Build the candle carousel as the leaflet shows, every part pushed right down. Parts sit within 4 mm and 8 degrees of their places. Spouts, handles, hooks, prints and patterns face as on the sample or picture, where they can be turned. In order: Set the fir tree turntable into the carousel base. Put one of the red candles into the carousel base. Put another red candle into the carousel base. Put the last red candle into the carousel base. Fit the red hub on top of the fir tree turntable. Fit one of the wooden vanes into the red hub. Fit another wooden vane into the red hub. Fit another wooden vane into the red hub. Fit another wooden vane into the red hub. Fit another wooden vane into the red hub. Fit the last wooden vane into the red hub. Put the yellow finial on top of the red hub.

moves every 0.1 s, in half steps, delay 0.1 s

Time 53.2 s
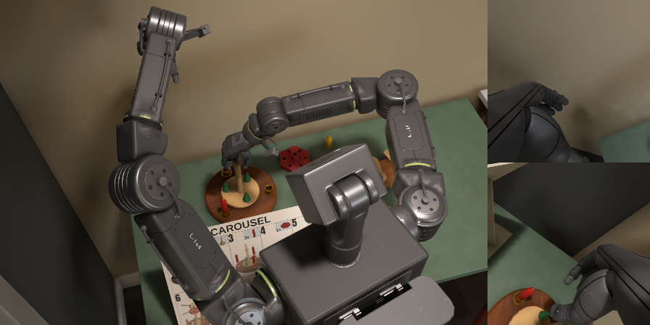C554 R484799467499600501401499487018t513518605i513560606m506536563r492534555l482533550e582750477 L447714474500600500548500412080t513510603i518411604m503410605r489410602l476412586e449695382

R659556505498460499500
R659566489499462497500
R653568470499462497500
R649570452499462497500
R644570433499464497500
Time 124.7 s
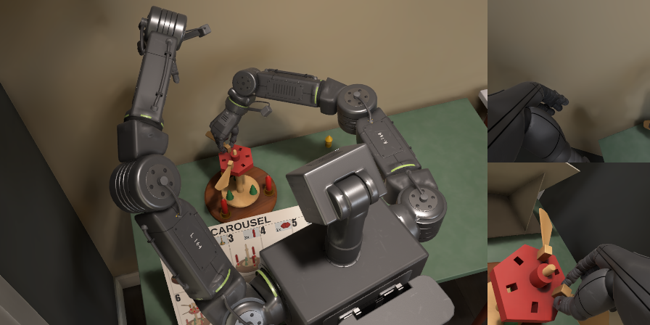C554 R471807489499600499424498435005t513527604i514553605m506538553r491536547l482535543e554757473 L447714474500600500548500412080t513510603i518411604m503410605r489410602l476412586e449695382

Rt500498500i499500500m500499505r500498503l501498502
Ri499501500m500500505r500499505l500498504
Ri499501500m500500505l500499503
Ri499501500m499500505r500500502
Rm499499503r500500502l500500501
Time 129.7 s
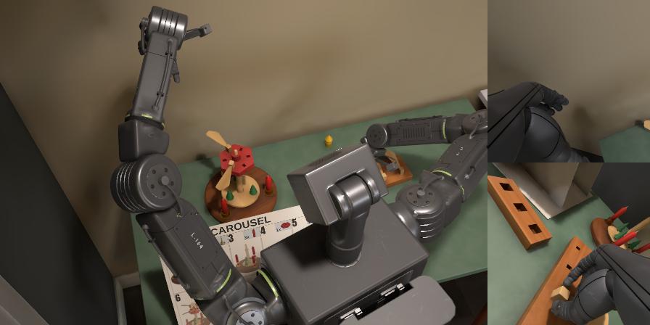C554 R557849480502600499406502465012t513522604i513557605m505537562r491534556l482533550e627764457 L447714474500600500548500412080t513510603i518411604m503410605r489410602l476412586e449696382

hold
Rt499505500i500495500
Rt499504500i500495500
Rt500499500i501495500
hold
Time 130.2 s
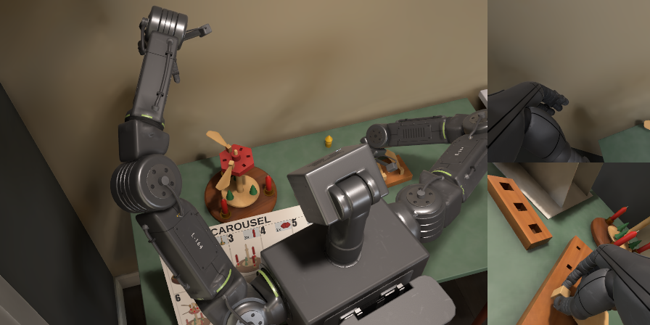C554 R557849480502600499406502465003t512528605i513550606m505536562r491534556l482533550e627764457 L447714474500600500548500412080t513510603i518411604m503410605r489410602l476412586e449696382

Rt501506498i501496498r500500499l500500499
R499496497t501511497i501494498m500500497r500500497l501500498
R499486497
R499474497l501500498
R499466497t500508498i501493498m500500497r500500498l500500498
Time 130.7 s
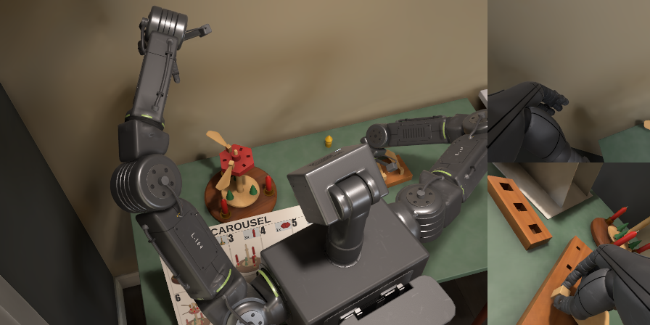C554 R557849480502600499406502465001t513529604i514549606m505537560r491534553l482533548e628763457 L447714474500600500548500412080t513510603i518411604m503410605r489410602l476412586e449696382

R499464497t500507498i501492497r500500498l500500498
R499472497m500500497r500500498l500500498
hold
Rm500500497r500500498l500501498
hold
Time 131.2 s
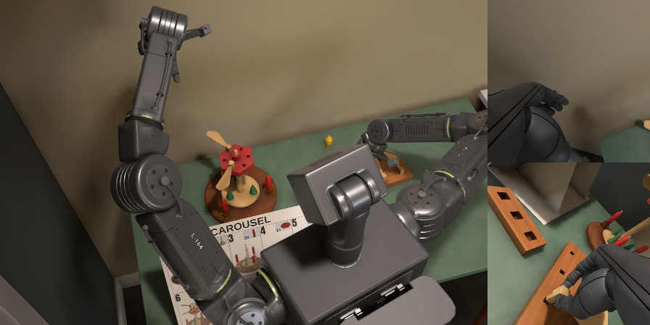C554 R557844480502600499406502465001t513529604i514549605m505537556r492534551l482533546e629762456 L447714474500600500548500412080t513510603i518411604m503410605r489410602l476412586e449696382

hold
R494486499500506500500t501509497i501491497m500501499r500501499l500501499
R485470499500512500500t502515495i502486495
R462446499500528500500t502518493i502483493r500501499
R434428500500544500500m500500499r500501499l500500499
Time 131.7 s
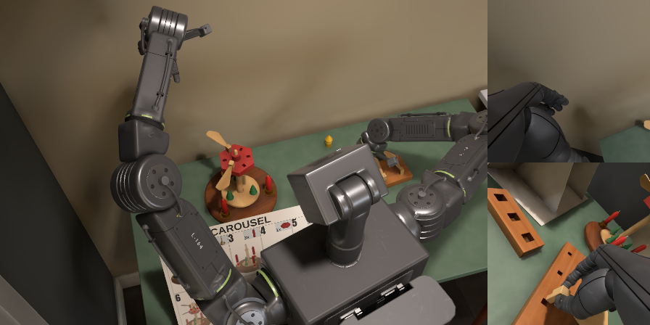C554 R555841480502600499405502469001t513530604i513549605m505538554r492535549l482535544e630761455 L447714474500600500548500412080t513510603i518411604m503410605r489410602l476412586e449696382

R404414500502564501500i503482493
R383406502502580501500r500501499
R371406502502590501500
R367408502501594503500
R365412501503596504500e409476566
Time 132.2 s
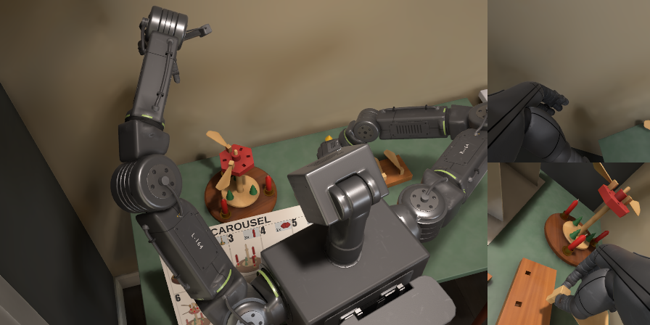C554 R536825481503600498401504514001t513530604i513549606m505538553r492536547l481535543e624757461 L447714474500600500548500412080t513510603i518411604m503410605r489410602l476412586e449696382

R367414502504598505500e388474571
R366414504504600505500e358470572
R366414504504600505500e338468566
R364418503505600503500e314452556
R364422503504596502500e296428534
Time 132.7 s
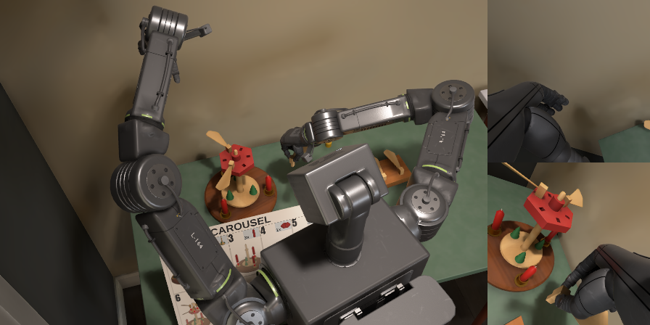C554 R510809482501600498430502571001t513530604i513549606m505538553r492536547l481535543e598751474 L447714474500600500548500412080t513510603i518411604m503410605r489410602l476412586e449696382

R371434502504590500500e300412511
R384450500503580499500e311410487
R412472498504562500500e350432477
R442492498504544502500e396454477
R471502498502526501500
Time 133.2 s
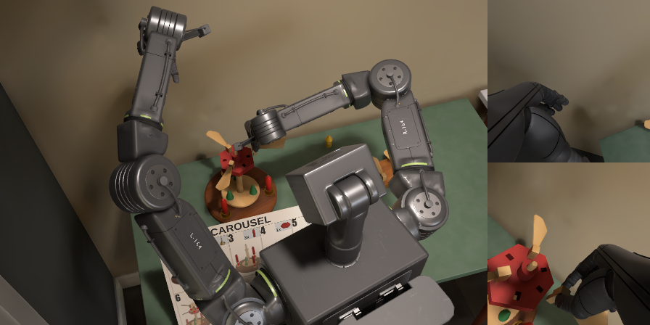C554 R487799483501600499477501597001t513530604i513549606m505538553r492536547l481535543e564736473 L447714474500600500548500412080t513510603i518411604m503410605r489410602l476412586e449696382

hold
hold
hold
hold
hold
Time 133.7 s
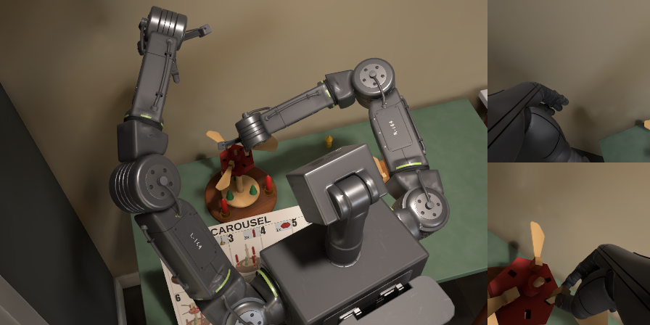C554 R485799483500600500485500599001t513530604i513549606m505538553r492536547l481535543e561735473 L447714474500600500548500412080t513510603i518411604m503410605r489410602l476412586e449695382

hold
hold
R504500497
hold
hold
R503498499
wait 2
R501500498505502498500e493492496
R501504498508502498500e483490493
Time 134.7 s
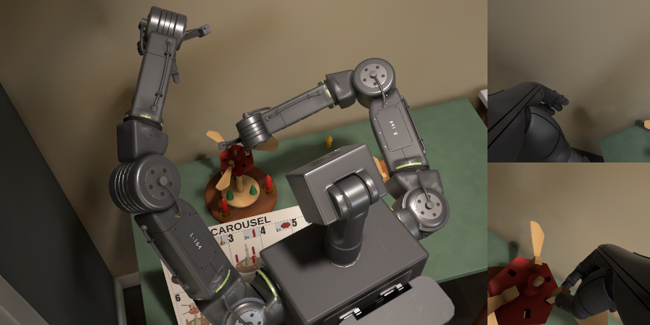C554 R485799483500600500485500599001t513530604i513549606m505538553r492536547l481535543e561735473 L447714474500600500548500412080t513510603i518411604m503410605r489410602l476412586e449695382

R501506498512504495500e476482489
R503508499512504495500e477478488
R503506499511504497500e477480488
hold
R503504499e487484491
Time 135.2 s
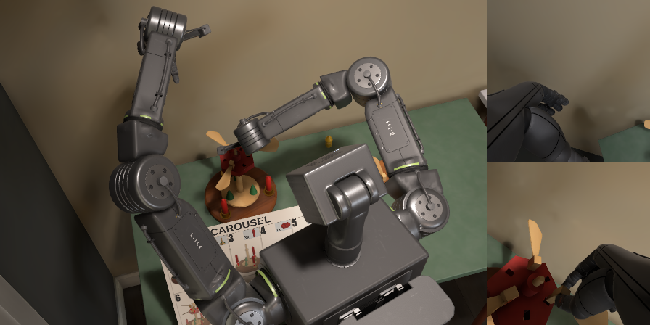C554 R485801483503600506487494599001t513530604i513549606m505538553r492536547l481535543e557731470 L447714474500600500548500412080t513510603i518411604m503410605r489410602l476412586e449696382

R501504498e489484492
R503506499e490480490
R501508498e489486492
R501510498e489488492
R501510498e489490492
